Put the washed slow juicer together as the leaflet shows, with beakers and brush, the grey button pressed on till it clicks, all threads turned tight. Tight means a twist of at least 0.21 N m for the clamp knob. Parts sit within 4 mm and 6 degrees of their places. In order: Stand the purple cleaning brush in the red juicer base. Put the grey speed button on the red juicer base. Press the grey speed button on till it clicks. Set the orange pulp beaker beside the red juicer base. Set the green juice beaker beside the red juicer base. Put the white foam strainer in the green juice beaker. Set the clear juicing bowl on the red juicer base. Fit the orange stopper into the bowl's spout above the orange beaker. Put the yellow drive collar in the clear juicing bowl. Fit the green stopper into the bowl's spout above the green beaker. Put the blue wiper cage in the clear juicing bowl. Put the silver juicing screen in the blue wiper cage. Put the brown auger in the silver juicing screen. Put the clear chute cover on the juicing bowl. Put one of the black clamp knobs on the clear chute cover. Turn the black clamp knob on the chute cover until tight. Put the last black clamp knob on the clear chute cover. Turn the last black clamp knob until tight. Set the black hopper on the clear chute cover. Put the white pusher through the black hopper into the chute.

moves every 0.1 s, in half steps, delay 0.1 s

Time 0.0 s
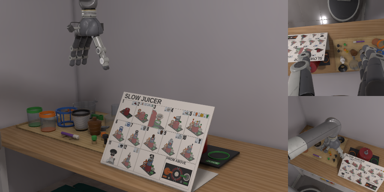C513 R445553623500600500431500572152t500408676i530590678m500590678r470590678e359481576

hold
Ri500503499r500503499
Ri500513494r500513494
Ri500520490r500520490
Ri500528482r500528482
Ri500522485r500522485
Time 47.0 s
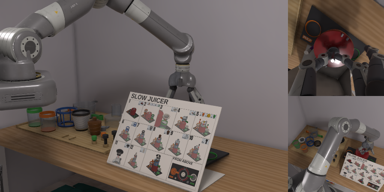C513 R536608631499600500597501476006t500476677i530595676m500506674r470602674e455485622

R494500507
R494500507
hold
hold
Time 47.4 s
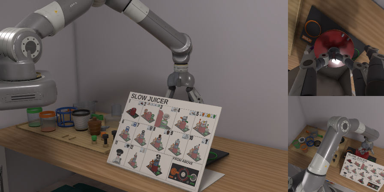C513 R536608631500600500597500476006t500477677i530595676m500507674r470602674e454484622

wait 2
R498498508
R498496508
R499492506
R499490506
R499488506t500532485m500464476
R499484506
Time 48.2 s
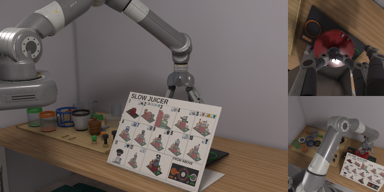C513 R535607631500600499597500476007t500477677i530595676m500507674r470602674e454483622

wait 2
R499482506t500534483m500467479
R499480506
R501478506
R501476506
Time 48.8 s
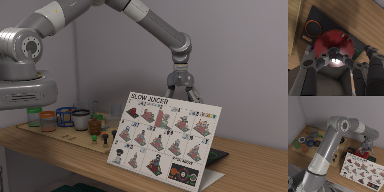C513 R535607631500600499597500476007t500478677i530595676m500508675r470602674e453483622

hold
R503476505
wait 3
R509478506
R513478507
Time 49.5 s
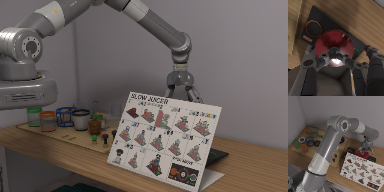C513 R535607631499600499597500476007t500478677i530595676m500509676r470602674e453483622

R519478508
R521478509
R523480509502498498500
R525482507
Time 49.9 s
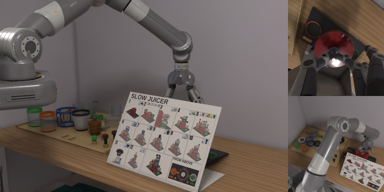C513 R536606632499600500597501477007t500478677i530595676m500508676r470602674e455484622

R527484506
R502502500500500500500
hold
R505498503
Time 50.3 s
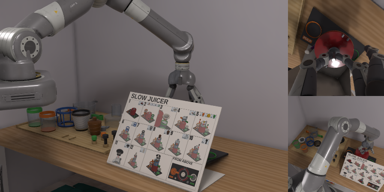C513 R535607631498600499597502477006t500478677i530595676m500507675r470601674e455484621

hold
hold
hold
R510492510
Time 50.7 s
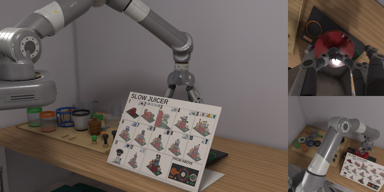C513 R535607631498600499597502477006t500478677i530595676m500507675r470601674e455484621

R509492508
R509490508
R508486510
R510482508
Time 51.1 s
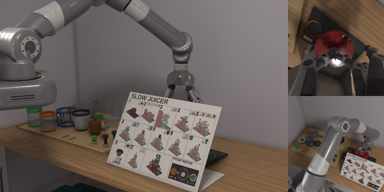C513 R535607631498600499597502477006t500478677i530595676m500508676r470601674e454483621

R510480508
R510478508
R510474508
R510472508
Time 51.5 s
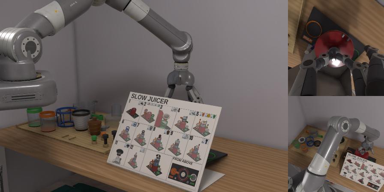C513 R535606631498600499597502477007t500478677i530595676m500508676r470601674e454483621

R509472508
hold
hold
R507470506
R507468506
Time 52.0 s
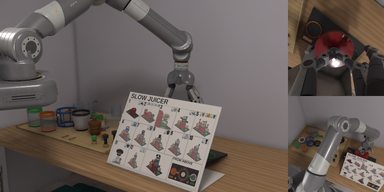C513 R535606631498600499597502477006t500478677i530595676m500508676r470601674e454482621

R507466504503500497500
R508476491t500530485m500475483
R502492490502500500500
R499494494t500501501i500530481m500509507r500523483
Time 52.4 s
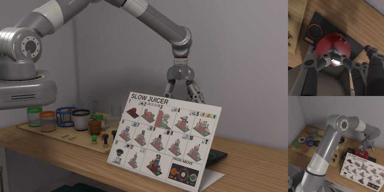C513 R536601632500600501597500477000t500484675i530595676m500500671r470601674e453479620

R499494496t500503501m500507507
Rm500506506
Rt500506500i500508493
R500500500t500506499r500503497
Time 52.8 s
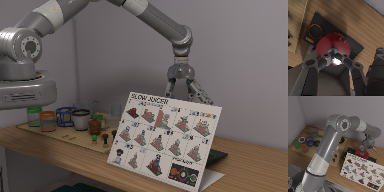C513 R536600632499600501597501477000t500485676i530623658m500507678r470623659e453479620

Rt500507497m500491496r500501499
Rt500518491i500498501m500474486r500497502
Rt500526486i500495504m500463476r500494505
R505494497t500520490i500488509m500472483r500489509
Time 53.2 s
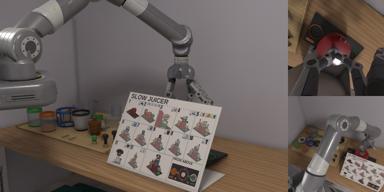C513 R536600632499600501597501477000t500488676i530619662m500505677r470620661e453479620

R509484496t500512494i500488509m500481490r500488509
R514480491502506498500t500506497i500488508m500490495r500488508
R522484482502514498500t500500499i500494503m500499499
R531492470504526499500t500500499i500503498r500502499
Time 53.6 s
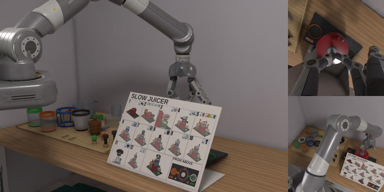C513 R539596630500600502596500472000t500487676i530603674m500506677r470602674e454478618

R541500460507536497500t500500499i500507495m500499499r500509494
R551506443509548496500i500506496r500512492
R559506433510556494500i500505496r500510493
R561506435508556493500i500502498r500509494
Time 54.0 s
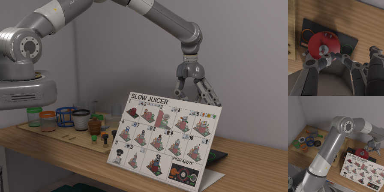C513 R548597620503600506584501445000t500486675i530608670m500507677r470608670e460481614

R555506442508552491500i500501499
R545516454506542491500r500505496
R535530462504534493500
R521556478503522497500t500502499m500498499r500500499e521542507
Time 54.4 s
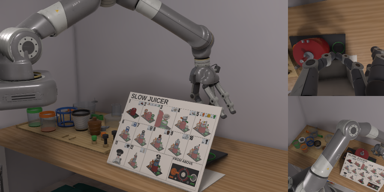C513 R560601608512599509556500417000t500486675i530610668m500507677r470616665e465486611

R511584488500510498500r500498501
R505598495r500496502
R500598498r500496503
R498586500500500498500
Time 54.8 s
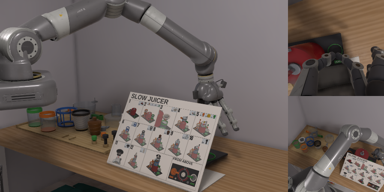C513 R562618606512599508552500415000t500486675i530610668m500507677r470613666e471499612

R498570502
R500552502m500497499
R500538500
R500530500
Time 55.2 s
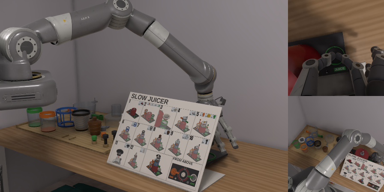C513 R562633606513599508552500415000t500486675i530610668m500507677r470611668e474506612

R498528500
R498520500
R500510502
hold
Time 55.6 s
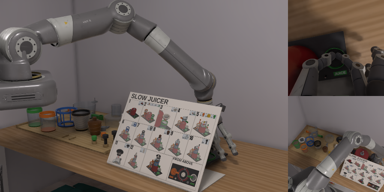C513 R562638606513599508552500415000t500486675i530610668m500507677r470611668e475509612

R500500500
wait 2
R500500500
R500504500
R500508500
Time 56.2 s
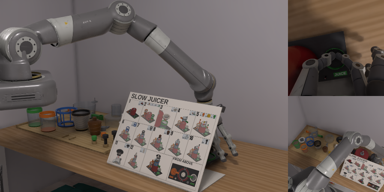C513 R562638606513599508552500415000t500486675i530610668m500507677r470611668e475510611

R500510500
R500508500
R500508500
R500510498
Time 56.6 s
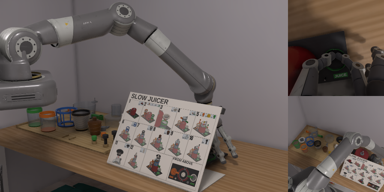C513 R562641606513599508552500415000t500486675i530610668m500507677r470611668e476511611

R500510498t500502499
R498508498t500504499i500501499m500495498
Rt500506498i500494503m500491496r500495503
R500500500t500516493i500496502m500476487r500496502
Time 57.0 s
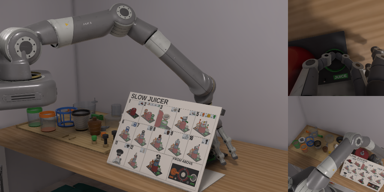C513 R562641606513599509552500415000t500487675i530609668m500506677r470610668e476512611

R500500498t500526486i500495503m500463475r500495503
Rt500526485i500494503m500462473r500493504
Rt500525485i500493504m500463473r500492504
Rt500524485i500493504m500464473r500493504
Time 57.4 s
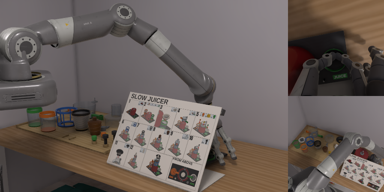C513 R562641606513599508552500415000t500489674i530602672m500505676r470602673e476512611

Rt500523485i500494503m500464474r500494503
Rt500521486i500494503m500466475r500495503
Rt500516490i500491504m500473482r500491504
R502502500t500510493i500491504m500481488r500491504
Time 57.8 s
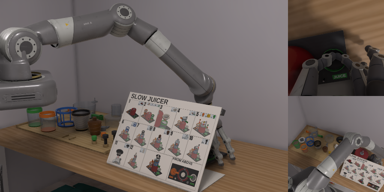C513 R562641606513599508552500415000t500488673i530594676m500505675r470595677e476512611

R503506503t500491502i500531480m500509504r500530480
R505506505t500490502i500534479m500510504
R507504508t500490502
R508504510500500498500m500506503
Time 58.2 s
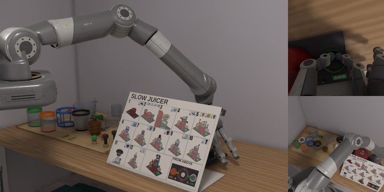C513 R563642607513599508552500415004t500482673i530622659m500509677r470621660e476513611

R508506510t500495502m500503502
R508506512t500492502m500506502
R509508514t500503498i500498502m500490494r500497503
R511508515t500515493i500494505m500474484r500493505
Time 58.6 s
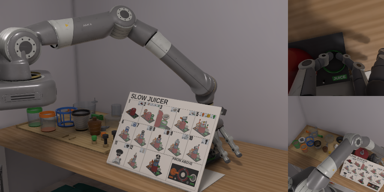C513 R564642608514599508552500415006t500480673i530624657m500509676r470624657e476514611

R513508517502500498500t500523489i500493506m500463475r500493506
R513504517i500492506m500471481r500492506
R515502517t500518492i500492506r500492506
R517502516501502496500i500492506r500492506
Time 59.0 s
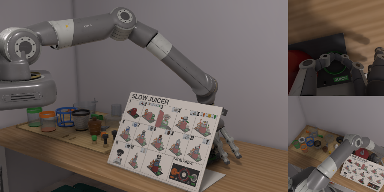C513 R565642609514599509553500415000t500486670i530615665m500502672r470615665e477516611

R519502516t500517493i500492505m500470481r500492505
R521502517502504498500i500492505r500492505
R523502515i500492505r500492505
R527504518t500512495i500492505m500477486r500492505
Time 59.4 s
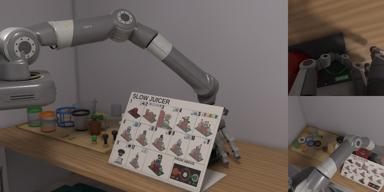C513 R566642610513599509552501414000t500485671i530606671m500502673r470605671e477517611

R531504519501504494500t500515492i500492505m500473481r500492504
R533504519i500493504r500491504
R504506501500500502500t500514492i500494503m500475482r500491504
Ri500498501m500475482r500493503
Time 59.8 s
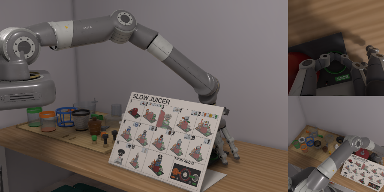C513 R567643610512599509552501415000t500485670i530597676m500501672r470594677e478518610

R500506500t500514492m500476482r500497501
Rt500513492
Rt500513492i500501499m500477483r500502499
Rt500512492m500478483
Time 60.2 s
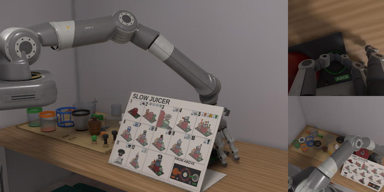C513 R567643610512599509551501414000t500484669i530597676m500501671r470592677e478518611

Rt500510494i500499500m500482486r500498501
Rt500505497i500493503m500488492r500491503
Rt500500501i500491504m500496498
Rt500495503i500491504m500503503r500491503
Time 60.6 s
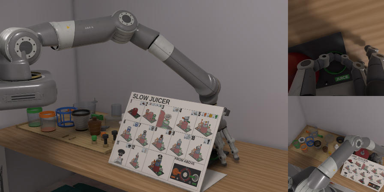C513 R567643610513599509551501414000t500483669i530591679m500502671r470585679e478518611

Rt500490504i500491503m500511506r500491503
Rt500488504i500500499m500514506r500504499
Rt500498502i500512494m500499500r500517494
Rt500511496i500517492m500480489r500521492
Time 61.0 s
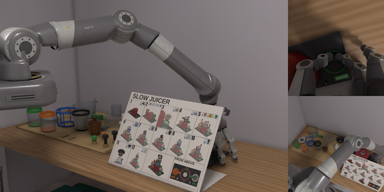C513 R567642610513599509551501414008t500477671i530589678m500509675r470587679e478518610

R503506507t500523491i500511495m500465478r500513494
R507508506500500498500t500522491i500502499m500471481r500502498
R509508506t500519493i500497502m500475484r500497501
R509508506t500519493i500496502r500496502
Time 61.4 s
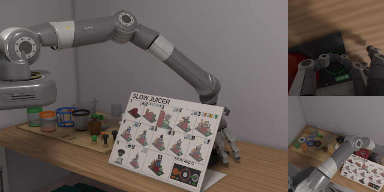C513 R568643611513599509552501414000t500483670i530599674m500500671r470598674e478519610

R502502500500500500500m500474484
Rt500519492i500498501m500473483
Rt500519492i500498501r500499501
hold
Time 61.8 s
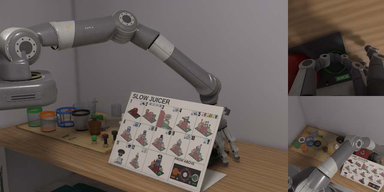C513 R568643612513599510552502414000t500484671i530596676m500501672r470595676e478518610

Rt500518491m500474482
Rt500516492i500497501m500476484r500496501
Rt500510495i500491503m500483490r500493503
Rt500504498i500491503m500491495r500491504
Rt500498500i500491503m500499499r500491503
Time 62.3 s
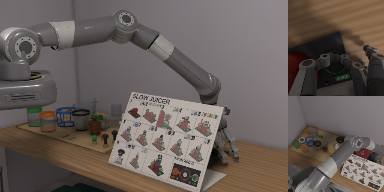C513 R568643611513599510552501414000t500483671i530588678m500501672r470589679e478518610

Rt500493502i500491503m500508503r500491503
Rt500490503i500502500m500512505r500501499
Rt500493502i500514495m500507503r500514494
Rt500506498i500520492m500486493r500520491
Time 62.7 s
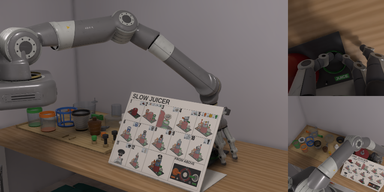C513 R568642611513599509552501414006t500479672i530591678m500508675r470591678e478518610

Rt500519492m500473482r500515493
R496506501t500523490i500505498m500470479r500505498
R494504501500498500500t500519492i500498501m500478485r500498501
R491502502t500517493i500495502m500480487r500495503
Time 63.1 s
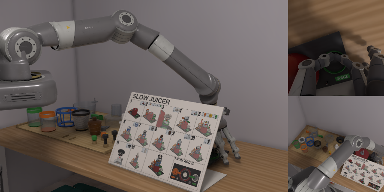C513 R567643612513599510552502415000t500484671i530599674m500501671r470599674e478518610

R493502503500498500500t500493505i500524483m500516508r500525483
Rt500493505
Rt500494504i500523484m500514506
R498506500t500497504
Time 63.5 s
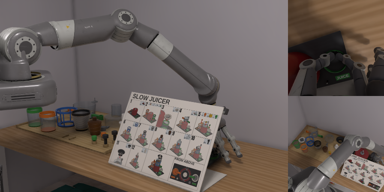C513 R567642612513599510553501415006t500482674i530623658m500512676r470624658e477517611

R498508500500500500500t500499502m500505502
R502502500t500498501m500499500
Rt500508497i500495504m500482493r500495504
Rt500518492i500493506m500469484r500493506
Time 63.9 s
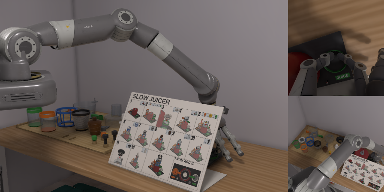C513 R567642612513599510553502415003t500483674i530624658m500510676r470624657e477517611

Rt500523489i500493506m500467480r500493506
Ri500492506m500474483r500492506
Rt500496503i500506495m500512505r500506495
R496500501t500495503m500513505
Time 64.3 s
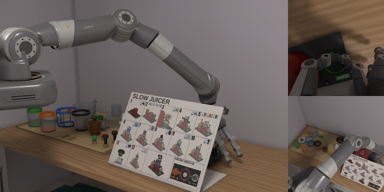C513 R567642612513599510553502415000t500486673i530616664m500504674r470617664e477517611

R491502504500498498500t500494503
R490506506
R497506505m500504501
R503506507502498500500t500496502m500503501
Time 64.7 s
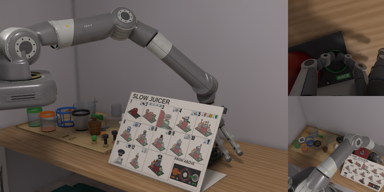C513 R566642613514598510554501416007t500484675i530624657m500514677r470625657e477515611

R507508508
R510506508
R512508511500498498500t500496503
R514508511m500503502
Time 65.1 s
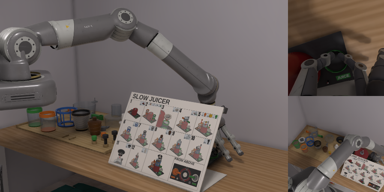C513 R567642613514598511555502416007t500484675i530625657m500515677r470625657e477516610

R515508516t500495503
R519508518501500496500t500494503
R520508521t500493503m500504502
R524508523503498497500t500492503m500505502
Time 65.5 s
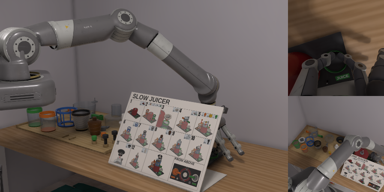C513 R567642613514598511555502417005t500485675i530625657m500514677r470625657e478517610

R527508526
R529508527503500495500t500491503m500506502
R531508529
R503506503500500502500t500491503m500507503
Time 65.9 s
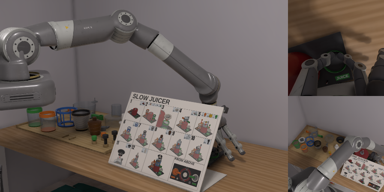C513 R568642614514598512557502418006t500484675i530625657m500513677r470625657e478518609

Rm500508503
Rt500492503
Rm500508503
R503506503500502498500m500509503
